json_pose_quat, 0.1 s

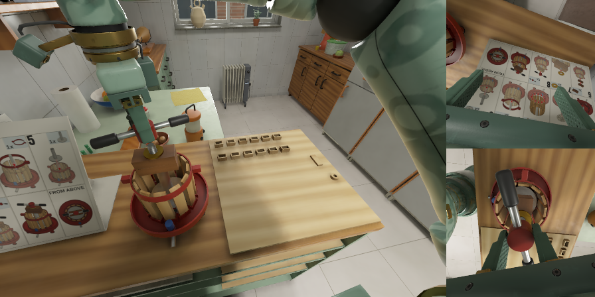R 443 53 1139, 0 0 -100, 97 24 0, 36. L 382 357 1142, 17 0 -99, 0 100 0, 110. Base. Head -16 43. Camera 170 -21 1320, 70 -20 -69, -27 -96 0
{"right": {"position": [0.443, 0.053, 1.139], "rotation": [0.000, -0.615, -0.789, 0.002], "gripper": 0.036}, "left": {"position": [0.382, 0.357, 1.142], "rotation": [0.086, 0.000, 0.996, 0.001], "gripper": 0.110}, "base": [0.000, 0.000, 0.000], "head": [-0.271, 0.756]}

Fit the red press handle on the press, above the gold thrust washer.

{"right": {"position": [0.444, 0.054, 1.130], "rotation": [0.001, -0.615, -0.788, 0.000], "gripper": 0.025}, "left": {"position": [0.382, 0.356, 1.142]}}
